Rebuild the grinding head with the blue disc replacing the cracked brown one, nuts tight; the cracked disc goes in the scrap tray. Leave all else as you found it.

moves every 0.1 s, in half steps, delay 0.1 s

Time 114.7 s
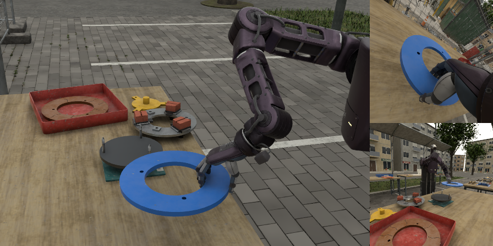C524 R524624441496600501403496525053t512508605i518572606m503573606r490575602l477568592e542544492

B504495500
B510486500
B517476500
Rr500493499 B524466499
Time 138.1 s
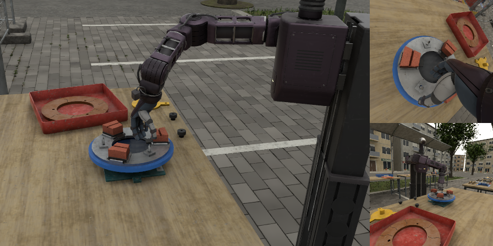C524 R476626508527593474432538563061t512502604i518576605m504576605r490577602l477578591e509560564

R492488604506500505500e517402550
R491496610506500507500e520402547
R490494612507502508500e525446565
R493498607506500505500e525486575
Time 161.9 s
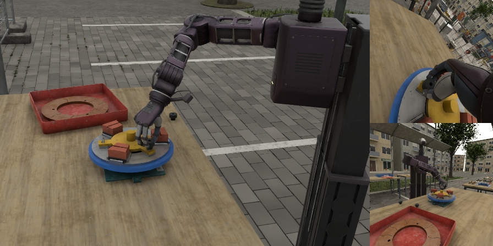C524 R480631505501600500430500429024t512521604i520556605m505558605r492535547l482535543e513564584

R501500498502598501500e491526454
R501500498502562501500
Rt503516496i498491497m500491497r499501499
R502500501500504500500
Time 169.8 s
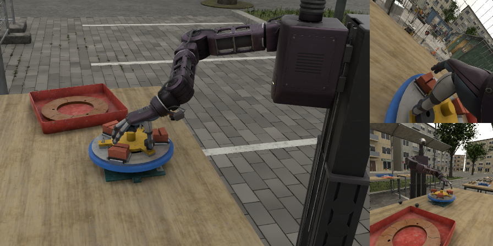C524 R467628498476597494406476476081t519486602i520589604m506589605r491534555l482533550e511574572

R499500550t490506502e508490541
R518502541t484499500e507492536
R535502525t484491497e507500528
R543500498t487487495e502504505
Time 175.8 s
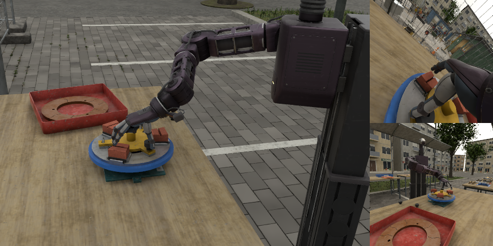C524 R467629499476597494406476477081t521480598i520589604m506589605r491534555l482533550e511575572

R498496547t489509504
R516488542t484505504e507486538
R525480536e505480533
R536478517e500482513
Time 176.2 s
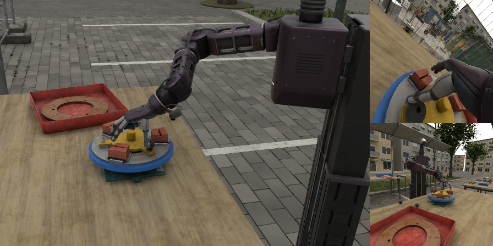C524 R467628503476597494406475478081t536496602i520589604m506589605r491534555l482533550e512575577

R541480497t477488500
R528490491t479490498
Rt491495498
Rt497500500
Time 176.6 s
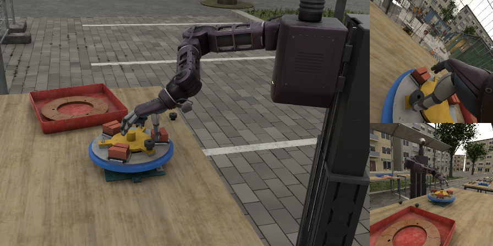C524 R473625504476597494406475478081t517489602i520589604m506589605r491534555l482533550e512573578

Rt500502502
hold
Rt501501501
R504506500t499501500
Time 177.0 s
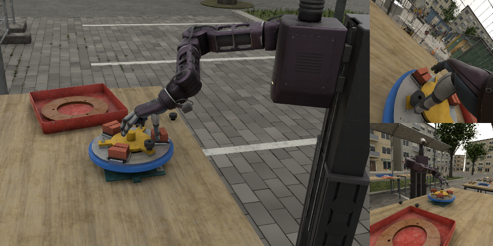C524 R473625504476597494406475477081t514489603i520589604m506589605r491534555l482533550e512572578

R507520499
R501524489
R487516472
R474506466
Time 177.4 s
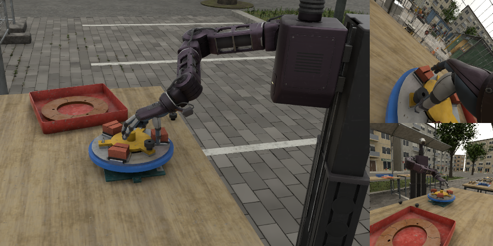C524 R473628503476597494406475477081t513490603i520589604m506589605r491534555l482533550e512575577

R467500471
R463500494e496492489
R463502518t497504501e499488511
R474500537t494505501
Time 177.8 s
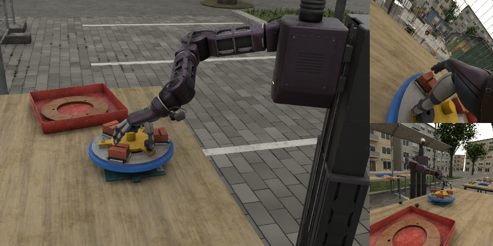C524 R468629498476597494406476476081t517487602i520589604m506589605r491534555l482533550e511575572

R492500547
R509502546t487502501
R530502536t485493498
R541502510t486488496
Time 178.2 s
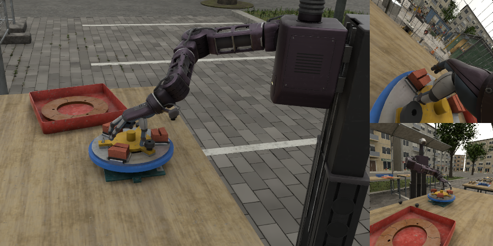C524 R465629505476597494406475478075t519501606i520589604m506589605r491534555l482533550e512574578

R541500482t491488495
R526498463t498494498
R506500454t505498501e491498463
R488502464t507501502
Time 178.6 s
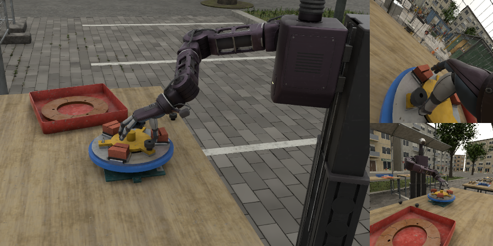C524 R472629504476597494406475477081t505489601i520589604m506589605r491534555l482533550e513576578

R472500474t509505503
R463500494t507509504
R462502515t503510503
R472502536t498509503
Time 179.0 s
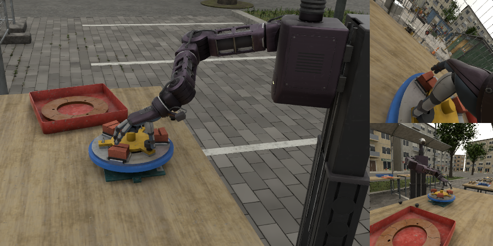C524 R468629498476597494406476476081t517484601i520589604m506589605r491534555l482533550e511575572

R489500548t493508502
R509500546
R529502533t487495499e507496532
R541502508t488490497e503498512
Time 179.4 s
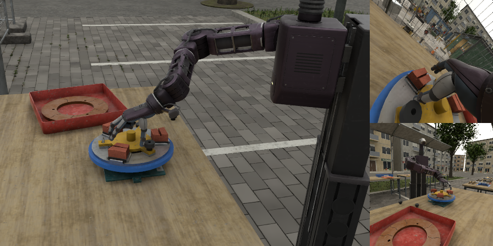C524 R465629505476597494406475477075t520502606i520589604m506589605r491534555l482533550e512575578

R540500481t493487496
R526500463t497488496
R508500455t502491497
R490500460
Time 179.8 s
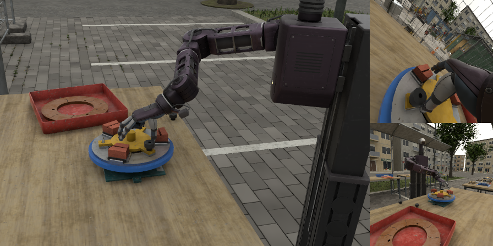C524 R471629504476597494406475476081t503491602i520589604m506589605r491534555l482533550e513575578

R474498470t510502502
R465496486t513508505
R458496505t515514507
R459500523t515519508e502488521
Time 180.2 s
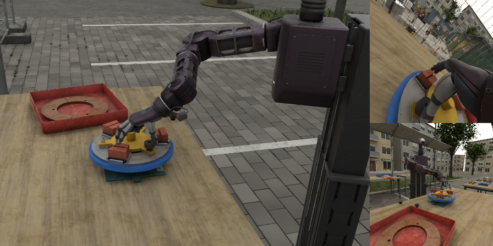C524 R470629500477597494406476476081t504478597i520589604m506589605r491534555l482533550e512576573

R466500535t511524509
R483502536t503527509
R502502529t498528510
R514502513t494528509
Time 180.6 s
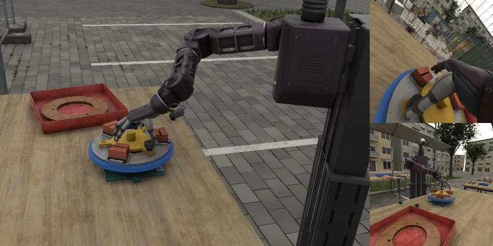C524 R468629504477597494406476476081t529477597i520589604m506589605r491534555l482533550e512575578

R517502492t490525508
R511502472t488522506
R499502460t487518504e492502465
R483504461t487516503e492498465
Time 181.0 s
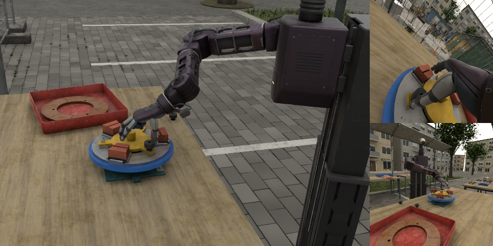C524 R472629504477597494406476476081t522490604i520589604m506589605r491534555l482533550e513576577

R466502473t490515502
R456500495t492515502
R459502521t492510501
R476500537t493503499
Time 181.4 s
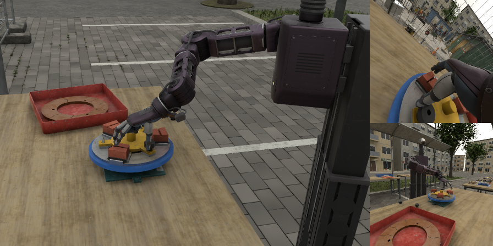C524 R468629498476597494406476477077t513500606i520589604m506589605r491534555l482533550e511576572

R496496542t502491498
R515488534t505487498
R528482520t506488498e504484528
R537480502t503493499
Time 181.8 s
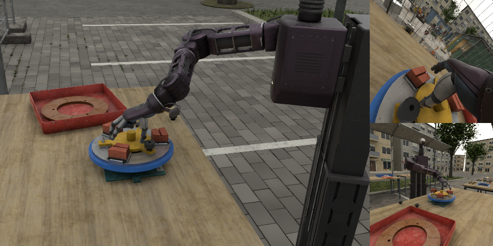C524 R465629506476597494406475476080t509497604i520589604m506589605r491534555l482533550e513575579

R541482482
R534488474t502497499
R519494482t501499500
hold
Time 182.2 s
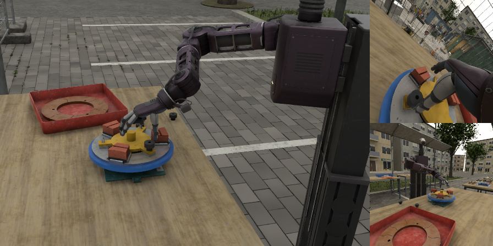C524 R473625504476597494406475476081t512490603i520589604m506589605r491534555l482533550e512573579

hold
hold
hold
R504496515500502500500t500512501i500484501m500487500
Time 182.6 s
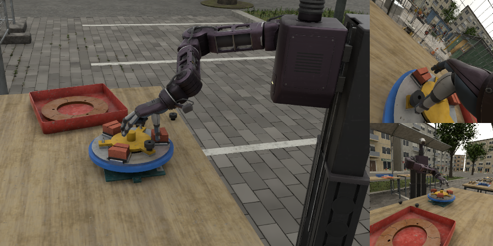C524 R473625504476597494406475477081t513489603i520589604m506589605r491534555l482533550e512573578

R508494535499506497500
R513494563500512496500t500513500i500486500m500487500e514488551
R517498587501516494500t500511500m500493500e523484570
R521498602499516493500t500506500i500496500m500495500e533482581
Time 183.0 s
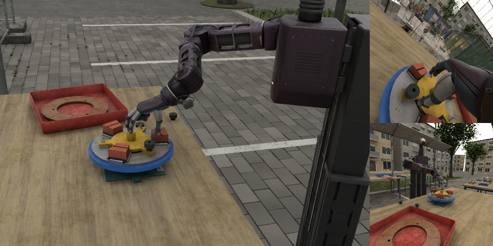C524 R475624511477597495405477481062t513501604i520574605m505577605r491534555l482533550e514572584

R521500607500518491500t500505500m500495500e536468580
R521500607502518492500t500505500i500496500m500498500e540466576
R522500605502518492500t500502500i500499500m500498500e548472577
R521500607500518491500
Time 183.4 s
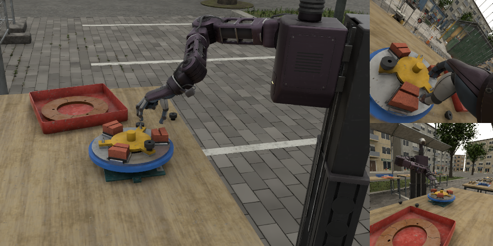C524 R479624534482598497402482493049t513509604i520569605m505571605r491534555l482533550e522567601

R521500607500518491500
R521498607502518492500
R521498607502520492500e572482564
R521498607500520491500e575482557
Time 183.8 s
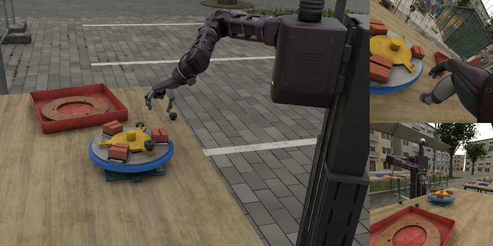C524 R483624557488599498401488506048t513509604i520569605m505570605r491534555l482533550e535564617

R521500607500518491500
R520500609501518494500
R520500609501518494500
R521500607502518492500
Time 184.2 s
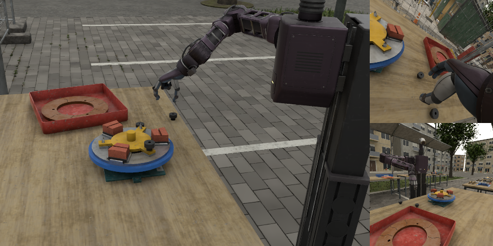C524 R488624580493600499402493520048t513509604i520569605m505570605r491534555l482533550e552561629

R520506604502518492500
R517532587501516494500
R513564568500512496500
R507586536
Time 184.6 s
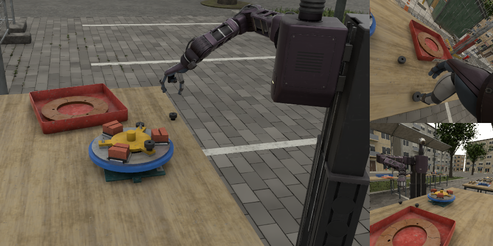C524 R492627602498600500405499532048t513509604i520569605m505570605r491534555l482533550e566562634

R503590512501502498500
R501574498e476526491
R500548496e481514493
R500522496
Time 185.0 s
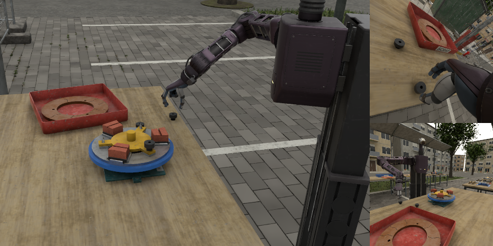C524 R493645607500600500406500535048t513509604i520569605m505570605r491534555l482533550e564568633

R501506498
hold
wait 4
R499498497
hold
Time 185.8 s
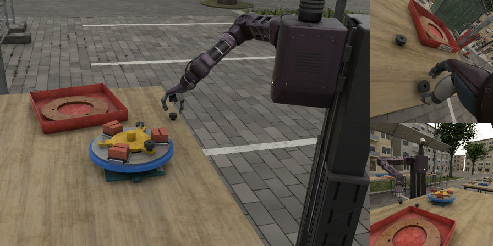C524 R493648607500600500406500535048t513509604i520569605m505570605r491534555l482533550e563569633

hold
hold
R503510497
R503522497
R502526496500502500500
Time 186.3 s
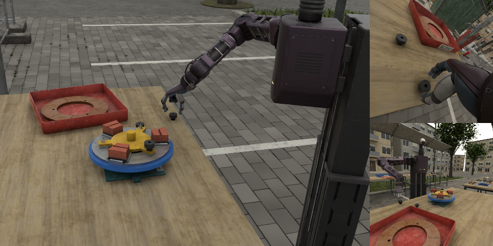C524 R493649607500600500406500535048t513509604i520569605m505570605r491534555l482533550e562569632

R501524498
R501514498
hold
hold
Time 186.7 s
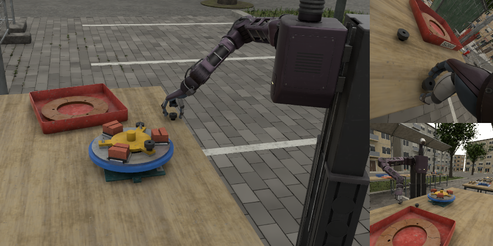C524 R493653607500600500406500535048t513509604i520569605m505570605r491534555l482533550e561571632

hold
Rt500512500i500488500m500488500
hold
Rt500511500i500488500m500488500
Rt500503500i500495500m500495500
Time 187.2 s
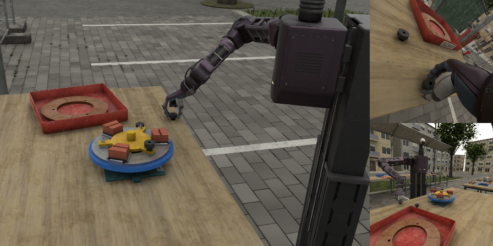C524 R493653607500600500406500535028t513519604i520559605m505560605r491534555l482533550e561571632

Rt500499500i500499500m500499500
Rt500507498i499498499m500498499r500500499l500500499
Rt501514496i499495498m500495497r500500497l500500498
Rt501518495i499492498m499493497
Rt501516496m499492497l501500498
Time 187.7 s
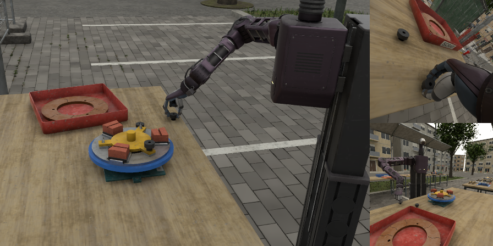C524 R493653607500600500406500535025t513520604i520558605m505558605r491534554l482533549e561571632

Rt501516496i499491498m500491497r500500498l501500498
R501494498r500500498
R501490498r500500498l500500498
R501478498r500500498l500500498
